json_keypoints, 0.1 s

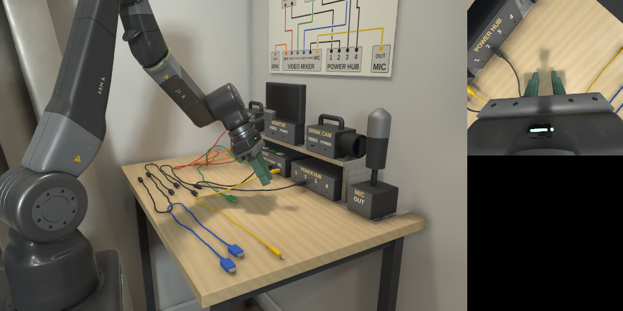R 548 136 78, 37 -27 -89, -59 -81 0, 25. Base. Camera 207 -629 375, 30 91 -27, 95 -32 -3
{"arm": {"points": [503.8, 168.1, 184.4, 561.6, 154.1, 77.8, 535.1, 118.0, 77.6]}, "base": [0.0, 0.0, 0.000]}

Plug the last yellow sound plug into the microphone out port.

{"arm": {"points": [485.2, 117.8, 186.3, 537.4, 89.2, 79.7, 502.5, 61.2, 79.5]}}
